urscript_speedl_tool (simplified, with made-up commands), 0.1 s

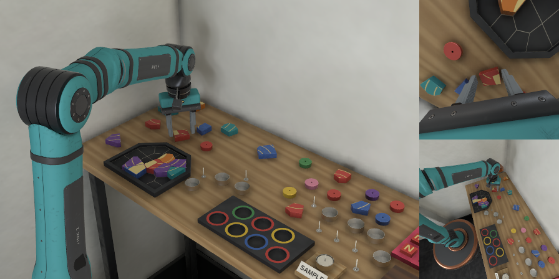R -111 961 1566, 0 100 0, -98 0 -21, 54. Camera 992, -2 54 84, 100 3 0

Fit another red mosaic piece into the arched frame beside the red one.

speedl(in_tool([0.000, 0.000, 0.000, 0.00, 0.00, 0.00]), a=5)
rq_move(130)
